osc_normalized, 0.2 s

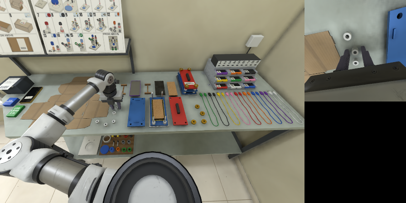R 668 221 19, -1 0 -100, 3 -100 0, 32. Base. Head 0 50. Camera 247 0 575, 64 0 -77, 0 -100 0

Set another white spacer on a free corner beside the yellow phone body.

[0.000, 0.000, -0.002, 0.000, 0.000, 0.000, 0.83, 0.000, 0.000, 0.000, 0.000, 0.000]
